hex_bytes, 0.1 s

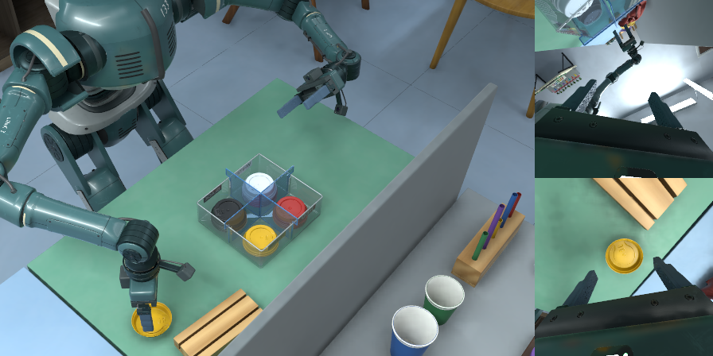R -202 1212 733, 0 100 0, 7 0 -100, 98. L 98 1084 1180, -64 0 -77, 54 -71 -45, 92. Base. Camera 2072, 2 75 66, 100 -3 0

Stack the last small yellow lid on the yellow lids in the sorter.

80580587680080080021E8008008008008008002AE800800800
